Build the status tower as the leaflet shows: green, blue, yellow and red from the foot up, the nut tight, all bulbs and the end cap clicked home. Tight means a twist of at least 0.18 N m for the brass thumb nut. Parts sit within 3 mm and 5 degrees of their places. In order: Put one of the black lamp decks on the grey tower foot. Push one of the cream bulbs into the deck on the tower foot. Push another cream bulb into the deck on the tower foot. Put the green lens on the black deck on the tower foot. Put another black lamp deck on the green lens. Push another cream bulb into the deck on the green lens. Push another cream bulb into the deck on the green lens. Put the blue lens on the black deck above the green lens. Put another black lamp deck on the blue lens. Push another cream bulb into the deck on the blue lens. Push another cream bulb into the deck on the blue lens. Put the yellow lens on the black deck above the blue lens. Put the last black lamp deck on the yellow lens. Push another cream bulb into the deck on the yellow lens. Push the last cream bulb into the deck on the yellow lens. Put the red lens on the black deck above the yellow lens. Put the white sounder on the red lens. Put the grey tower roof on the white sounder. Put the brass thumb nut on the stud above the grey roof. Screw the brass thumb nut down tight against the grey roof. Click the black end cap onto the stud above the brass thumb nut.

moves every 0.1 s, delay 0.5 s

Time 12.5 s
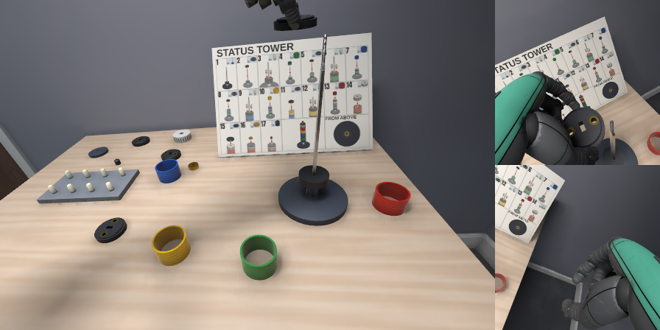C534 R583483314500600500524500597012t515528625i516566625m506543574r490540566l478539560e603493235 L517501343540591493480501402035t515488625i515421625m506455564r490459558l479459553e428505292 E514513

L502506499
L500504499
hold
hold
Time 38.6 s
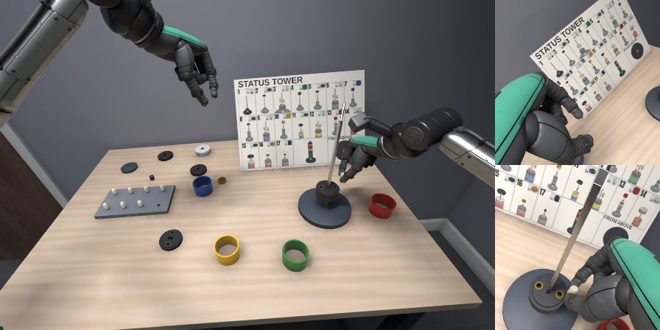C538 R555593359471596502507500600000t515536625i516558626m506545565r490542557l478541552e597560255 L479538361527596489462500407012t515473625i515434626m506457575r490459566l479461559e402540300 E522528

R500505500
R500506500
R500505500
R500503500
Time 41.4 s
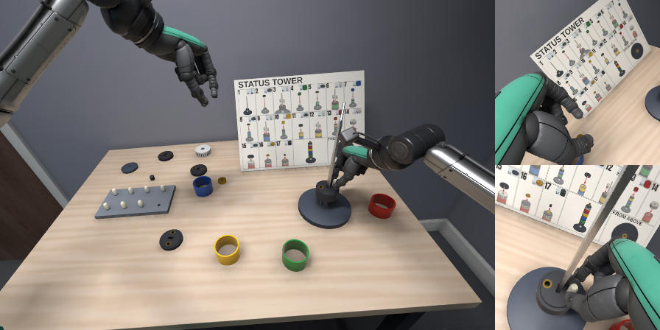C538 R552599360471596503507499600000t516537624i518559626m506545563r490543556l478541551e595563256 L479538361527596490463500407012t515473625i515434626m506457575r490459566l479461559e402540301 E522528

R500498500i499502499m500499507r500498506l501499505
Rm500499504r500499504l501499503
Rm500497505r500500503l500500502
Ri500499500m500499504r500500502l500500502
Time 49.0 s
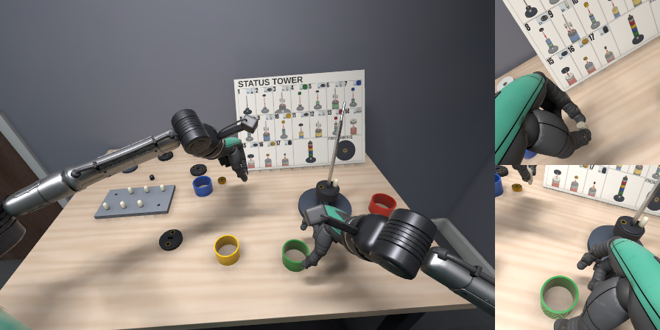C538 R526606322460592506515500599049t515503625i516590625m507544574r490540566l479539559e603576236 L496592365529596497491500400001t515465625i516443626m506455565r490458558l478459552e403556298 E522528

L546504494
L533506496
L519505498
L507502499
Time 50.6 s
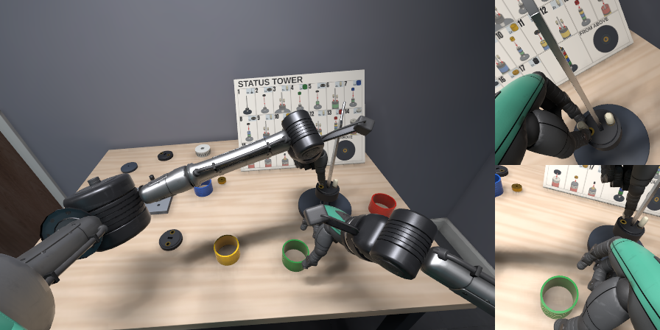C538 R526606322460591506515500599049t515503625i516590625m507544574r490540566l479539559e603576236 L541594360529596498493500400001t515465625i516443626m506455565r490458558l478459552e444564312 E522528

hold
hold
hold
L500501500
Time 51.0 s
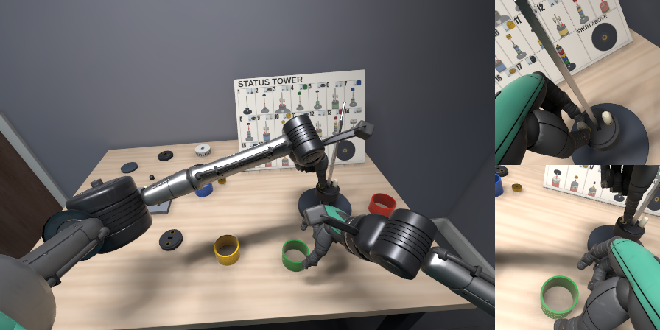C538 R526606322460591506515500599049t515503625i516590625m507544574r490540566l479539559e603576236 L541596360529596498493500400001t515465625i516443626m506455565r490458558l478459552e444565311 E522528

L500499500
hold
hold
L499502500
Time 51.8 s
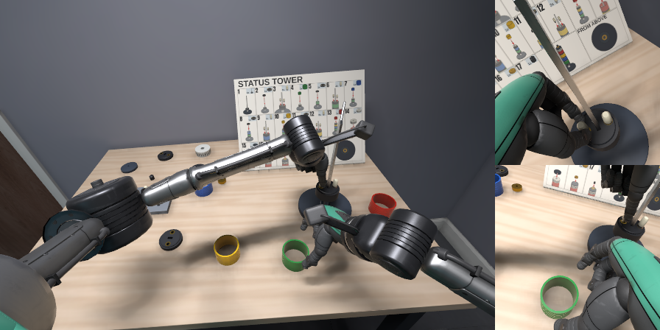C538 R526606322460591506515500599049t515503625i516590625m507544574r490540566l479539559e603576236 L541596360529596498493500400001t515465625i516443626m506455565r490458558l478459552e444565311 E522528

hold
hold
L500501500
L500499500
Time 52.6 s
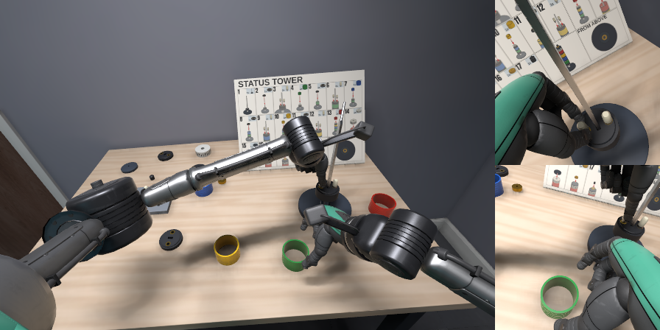C538 R526606322460591506515500599049t515503625i516590625m507544574r490540566l479539559e603576236 L541596360529596498493500400001t516465625i516443626m506455565r490458558l478459552e444565311 E522528

hold
hold
R500500500 L500503500
hold
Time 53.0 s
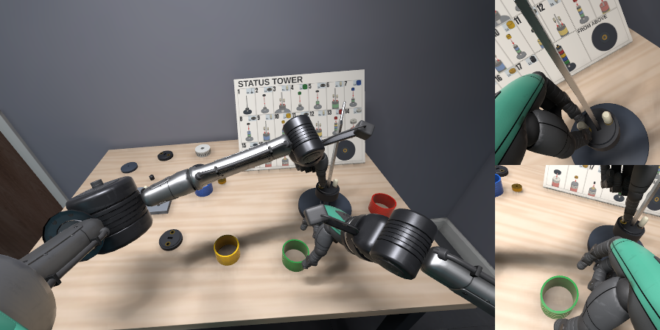C538 R526606322460591506515500599049t515503625i516590625m507544574r490540566l479539559e603576236 L541596360529596498493500400001t516465625i516443626m506455565r490458558l478459552e444565311 E522528

hold
L500501500
L500499500
L501498500
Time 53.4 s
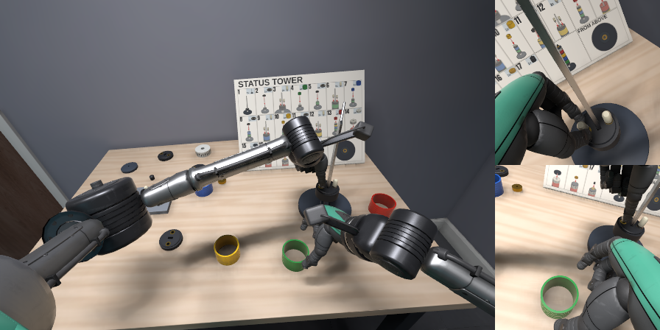C538 R526606322460591506515500599049t515503625i516590625m507544574r490540566l479539559e603576236 L541596360529596498493500400001t516465625i516443626m506455565r490458558l478459552e444565311 E522528

L501497499
L501499499
L501502499
L500504500
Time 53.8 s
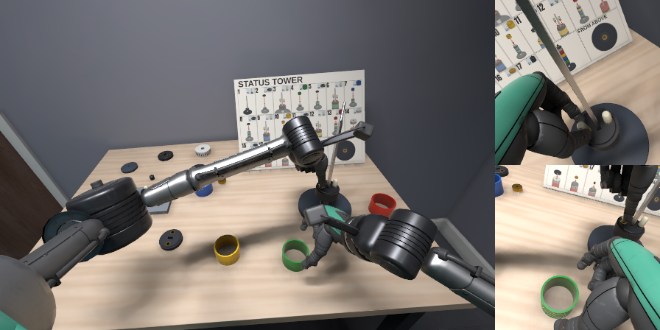C538 R526606322460591506515500599049t515503625i516590625m507544574r490540566l479539559e603576236 L541596360529596498493500400001t516465625i516443626m506455565r490458558l478459552e444565311 E522528

L500504500
hold
hold
hold
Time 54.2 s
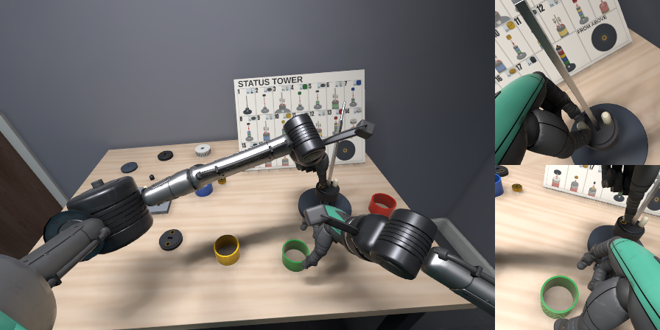C538 R526606321460591506515500599049t515503625i516590625m507544574r490540566l479539559e603576236 L541595360529596498493500400001t515465625i516443626m506455565r490458558l478459552e444565311 E522528

L500500500t501488496i501510496
L500501500t502481493i503517493m500500501l500500501
Lt503474489i505524489m500501500
Li505525489m500500499r500499499l500500499
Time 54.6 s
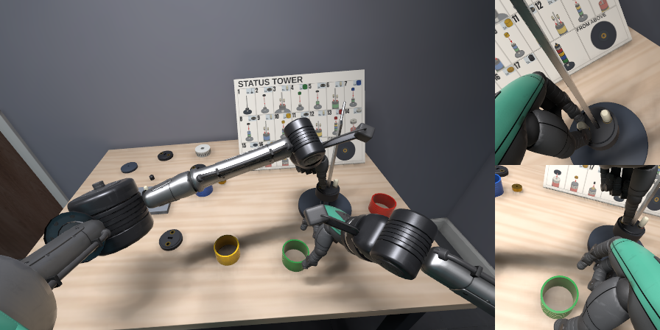C538 R526606321460591506515500599049t515503625i516590625m507544574r490540566l479539559e603576236 L541597360529596498493500400001t515465625i516443626m506455565r490458558l478459552e445565311 E522528

Lm500500498
hold
Lr500500499
R499502500
R498507501 L500502500
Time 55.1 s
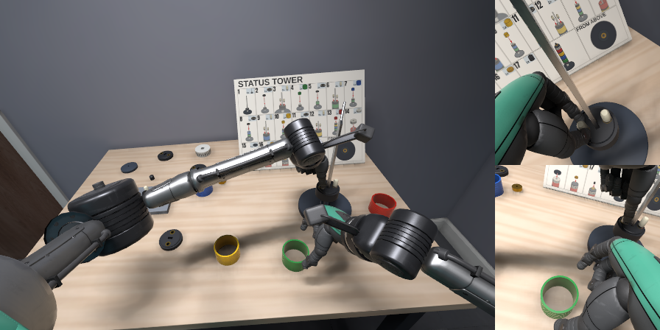C538 R526606321460591506515500599049t515503625i516590625m507544574r490540566l479539559e603576236 L541597360529596498493500400000t516464624i516443626m506455565r490458558l478459553e445566311 E522528

R496514502 L500504500
R493521503 L500505500e499499500
R492523503t500504500i500495500 L500507500e499499500
R493519502 L499508500
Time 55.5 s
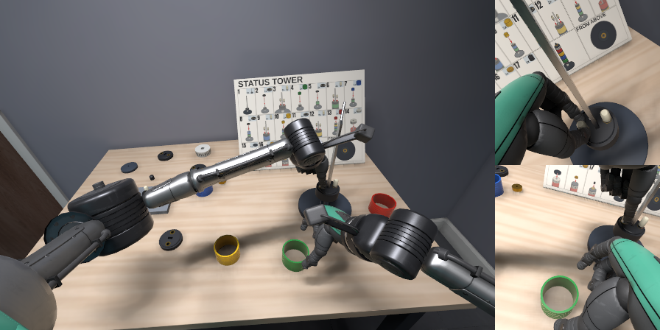C538 R526606322460591506515500599049t515503625i516590625m507544574r490540566l479539559e603576236 L541597360529596498493500400000t516463624i516443626m506455563r490457556l478459551e445566311 E522528

R496512501i500495500 L499509500
R498505501t499504500i499495500 L500510500t502477490
Ri499495500
Rt500503500i500495500
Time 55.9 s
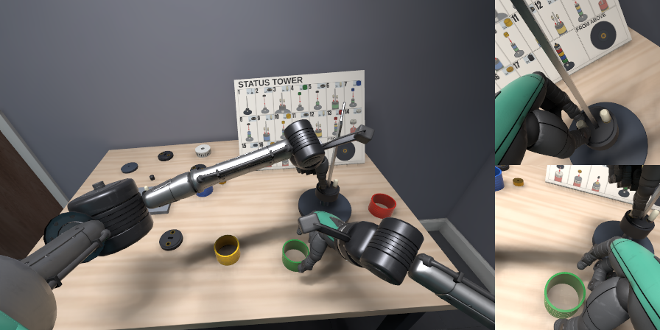C538 R524612323460592506515500599049t515503625i516590625m507544574r490540566l479539559e601578236 L542598360530596498493500400000t516463624i516443626m506455563r490457556l478459551e445566311 E522528

Rt500503500i500495500 L500508500t500488496i502513495
Rt500503500i500495500 L500507500t500500501i500500501
Rt500502500i500497500 L500505500t500501500i500499500
Rt501506500i501494500m500500497r500500497l500500498 L500503500t500501500i500498500
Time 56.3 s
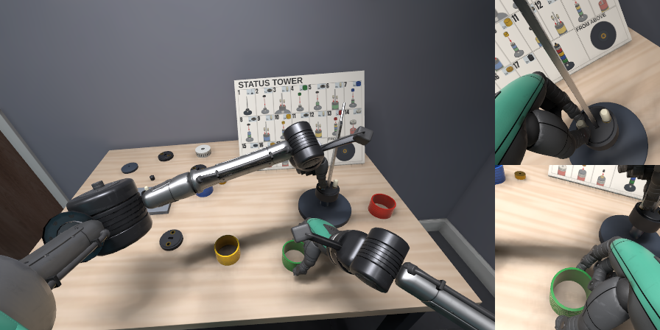C537 R522616323460591506515500599040t515508625i515583625m507544574r490540566l479539559e599580236 L542598361530595498493501400000t516463624i516443626m506455563r490457556l478459551e444565311 E522528

L500500499t500501499i500498499
Rt501508499i501493499m500500497r500500497l501500497 L500498499t500502499i499497499
Rt500508499m500500497r500500497 Lt500505500i499494500m500500503r500501502l500500502
Ri500493499m500500497r500500497l501500498 L500497500t499504500m500500504r500502506l500501503
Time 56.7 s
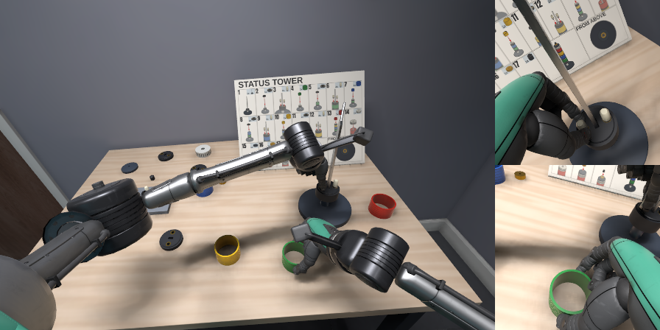C538 R522616323460591506515500599037t515510625i515580625m507544574r490540566l479539559e599580236 L542599361530595498493500400001t516465625i516442627m506455563r490457556l478459551e444566311 E522528

Rm500500497r500500497l500500498 Lt499502501i499497500m500503506l501502506
L500499500m500501506r500501503
Rm500500497r500501497l500501498 Li500501499m500499504r500500502l500500503
Li500501500m500499504r500500502l500500502
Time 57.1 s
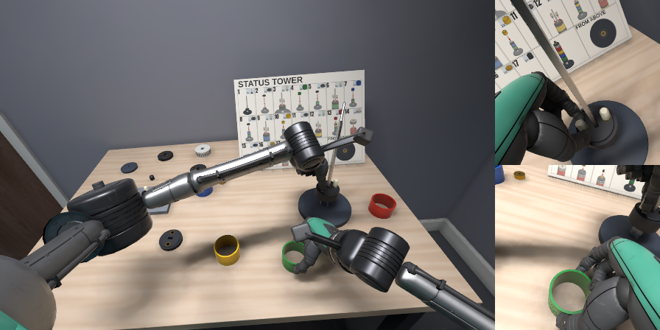C538 R522616323460591506515500599036t515510624i515579625m507544571r490540563l479539557e599580236 L541598360529596498493500400004t516467624i516440625m506455563r490457556l478459551e444565311 E522528

Ll500500502
Rm500501498r500501499l500501499 L500497500m500500502r500500502
L500493500m500500502r500500502
R500497500 L495486500l501500501
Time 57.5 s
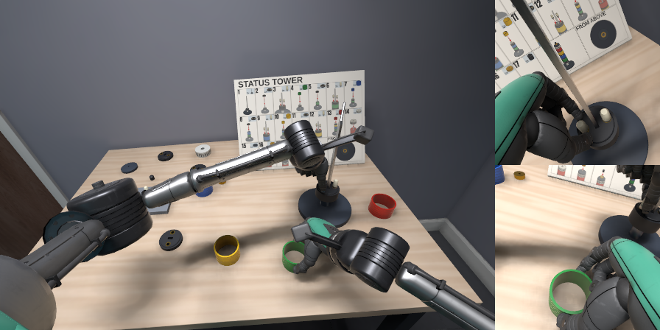C538 R522616323460592506515500599036t515510624i515579625m507544568r490540560l479539554e599580236 L541598360529596498493500400008t515470625i515436626m507457570r490459562l479461557e444565311 E522528

R500492500 L486480500r500500502
R501483500 L474480500500503500500t500504500i500496500
R503473501 L464486499500507500500t500510500i500490500
R508464504 L457495497499512499500t500515500i500485500
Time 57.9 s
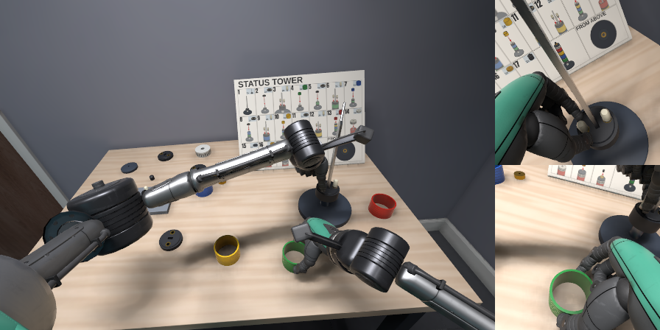C538 R522616323460592506515500599036t515510624i515579625m507545565r490541558l479541553e599580236 L541597360529596498493500400008t515470625i515436626m507456573r490459564l478461559e444565311 E522528

R515460508e511481507 L454503495498516499500t500518500i500483500e447493487
R522458511e513478507 L454508493498519499500t500518500i500482500
R528457513e513477506 L454510492498520499500t500513499
R531456515e512478505 L455511492498520498500
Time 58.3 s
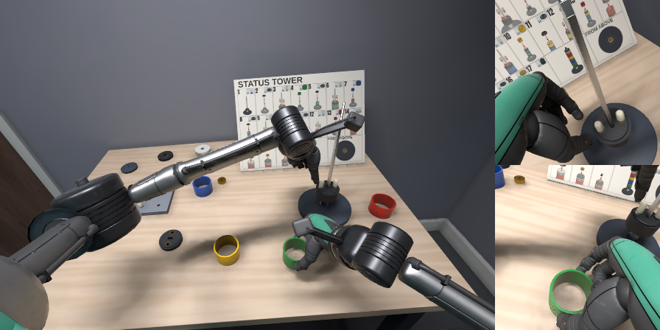C538 R523612323460591506515500599037t515510624i515579625m507545564r490542558l479541552e599579236 L534590360529596497491500400011t515472625i515435626m507456575r490459566l479461560e440563311 E522528

R531456515e510477505 L454510493498520498500
R531456515 L454511493498520498500t500501500
R531456515 L454510493498520498500
R531456515 L455511492498520499500
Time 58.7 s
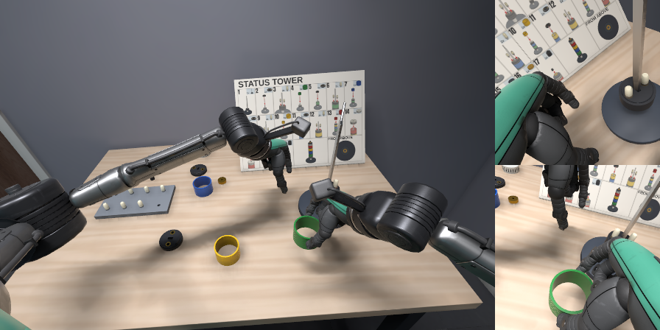C538 R529596326460591506515500599037t515510624i515579625m507545564r490542558l479541552e603573239 L517592358529595490469499405042t515492625i515414626m507456575r490459566l479461560e420561307 E522528

R531456516 L455511493498520499500
R531456516 L455512492498521499500
R529457517 L454512492498521499500
R525458520 L454511492498521499500
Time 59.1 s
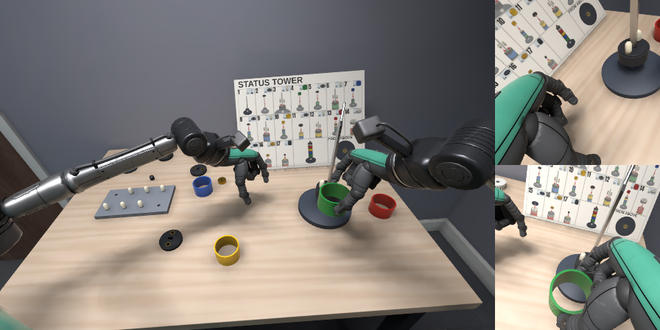C538 R542579332460591506515500599037t515511624i515579625m507545564r490542558l479541552e607564241 L499596354526594480444498417048t515497624i515410626m507456575r490459566l479461560e403556298 E522528

R518459526 L455511492498520499500
R510461531 L455511492498520499500
R503465535 L455511492498521499500
R500471532 L456511492498521499500
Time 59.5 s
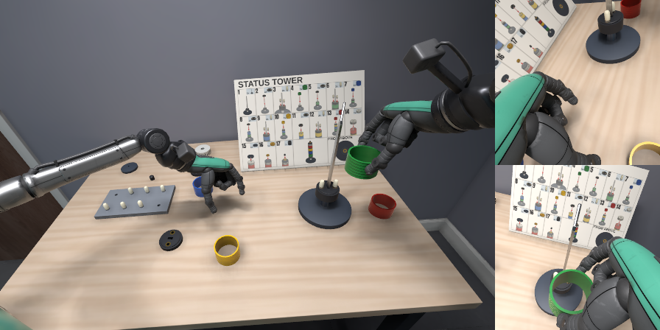C538 R554561339459591506515500599037t515511624i515579625m507545564r490542558l479541552e608556244 L481600350521593471423498437048t515497624i515410626m507456575r490459566l479461560e394551290 E522528

R498479525501501499500 L459511491498520499500
R499488515 L465509492498516500500
R500495506 L475506494498512500500
L485504496499508500500
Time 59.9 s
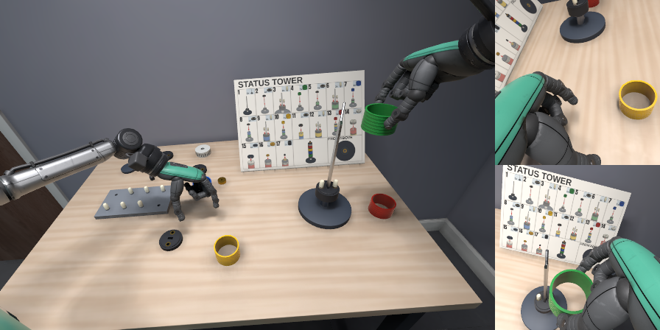C538 R561545349459591505514501599037t515511624i515579625m507545564r490542558l479541552e604546253 L462604347514593465408499461048t515497624i515410626m507456575r490459566l479461560e390549286 E522528

hold
hold
L500500500
hold
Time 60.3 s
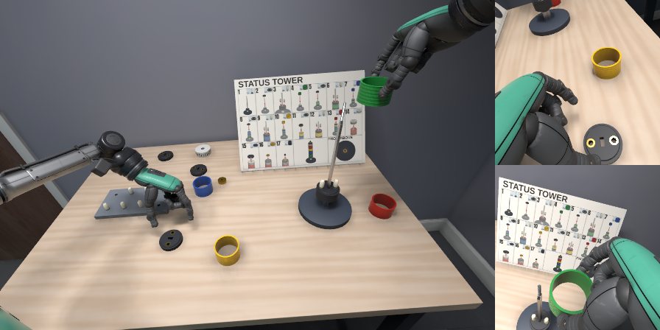C538 R560537358460591506515500599037t515511624i515579625m507545564r490542558l479541552e597538261 L447608344507592461401500484048t515497624i515410626m507456575r490459566l479461560e390549286 E522528

hold
hold
R495500501 L501504498
R489500502t499508500r499501499 L501510496
R480500504e493496506 L501518492
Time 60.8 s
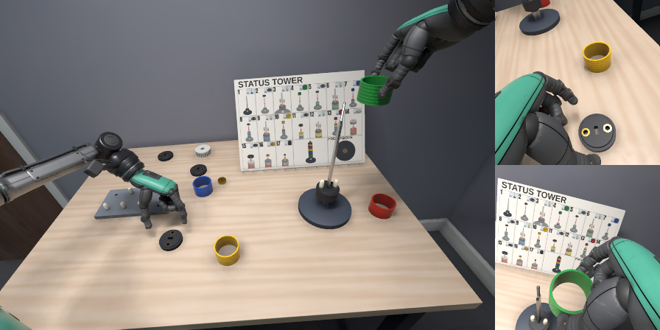C538 R560537358460591506515500599037t515511624i515579625m507545564r490542558l479541552e597538261 L444609343505591460401500489048t515497624i515410626m507456575r490459566l479461560e391550286 E522528

R475501505e491496507 L501522490t500497500i500501500
R475509504 L502520490t500495500i500503500
R480519503 L501514493t500495500
R488532502 L501507496t500495500i500503500
R495541501 Lt500496500i500503500
R500547500 Lt500496500i500503500
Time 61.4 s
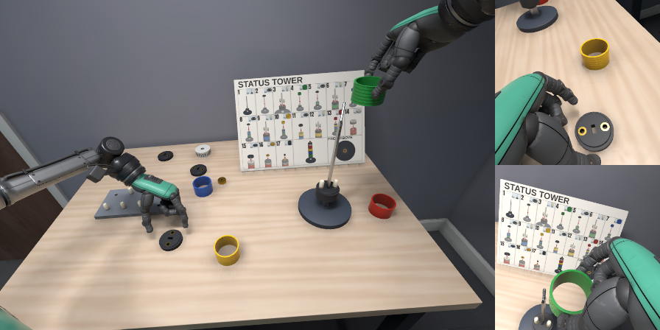C538 R556537359460591506515500599037t514511624i515579625m507545564r490542557l478541552e595537262 L445613342505591460401500489048t515497624i515410626m507456575r490459566l479461560e390551286 E522528

R500548500 Lt500496500i500504500
R500548500e505523491 Lt500496500
R500548500e505521490 Li500504500
R500548499 Lt500497500i500504500
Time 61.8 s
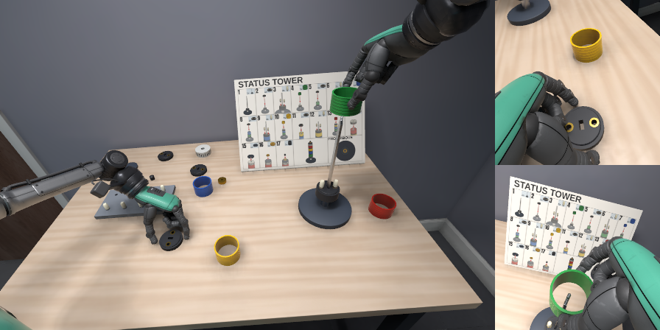C538 R548544361460591506515500599037t514511624i515579625m507545564r490542557l478541552e593540264 L445619339505591460401501489042t515492624i515413626m507456575r490459566l479461560e390552285 E522528

R500548499 Lt500497500
R500545500t502507500 Lt500501500i500500499
R500541500 Lt500497500i500504500m500500499r500500499l500500499
R499533500 Lt500494500i500507500m500500497r500500497l500500497
